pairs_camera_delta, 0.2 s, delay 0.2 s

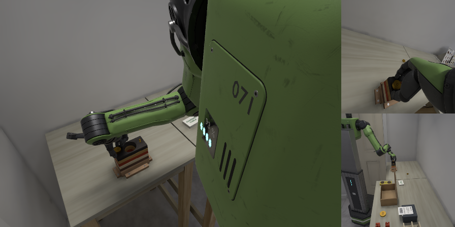R -192 128 748, 2 79 62, 12 -62 78, 36, tips 15 21 124, 24 72 125, 6 72 125, -10 41 65. Base. Camera 686, -2 -78 -62

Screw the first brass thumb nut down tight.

position x=+1 y=+1 z=-1 rotation rx=-1.3 ry=-31.9 rz=-24.6 thumb thumb_x=+0 thumb_y=+0 thumb_z=+0 index index_x=+0 index_y=+0 index_z=-1 middle middle_x=-1 middle_y=+0 middle_z=+0 ring ring_x=+0 ring_y=+0 ring_z=+1 | base forward=+0 left=+0 turn_left=+0.0
